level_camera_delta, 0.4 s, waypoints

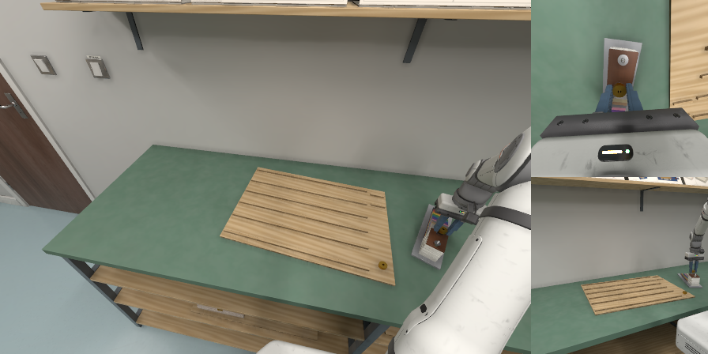R 568 600 447, 0 100 1, -89 0 46, 24. Base. Camera 698, 0 65 76, 100 0 0

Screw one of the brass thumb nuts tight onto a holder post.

R500500500500502500515
